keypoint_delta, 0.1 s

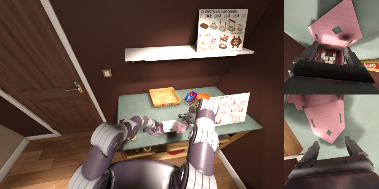R 415 822 469, 2 100 0, -14 0 99, 84. L 168 841 431, 66 74 8, -12 0 99, 87. Base. Camera 861, 0 68 73, 100 0 0

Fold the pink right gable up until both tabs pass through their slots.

R501501501500500500500500500 L500510498499503494497503503 B500500500
